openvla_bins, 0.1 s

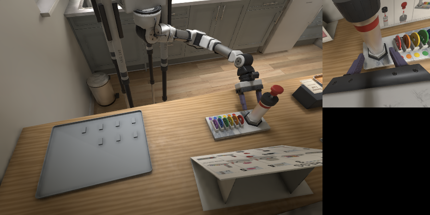R 439 -7 734, 17 98 -5, -98 16 -10, 72. Base. Camera 1533, -1 -62 -78

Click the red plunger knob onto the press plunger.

130 136 128 128 128 128 168 128 128 128
